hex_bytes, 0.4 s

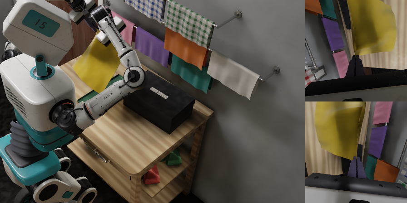R -62 1103 1472, 35 88 32, 65 -48 60, 2. L -204 1103 1625, 35 88 32, -65 47 -60, 3. Base. Camera 1480, 5 70 72, 100 -7 0

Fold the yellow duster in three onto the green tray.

7F164B76A9357C187BFFD81794079D6CD83D87CF5B800800800
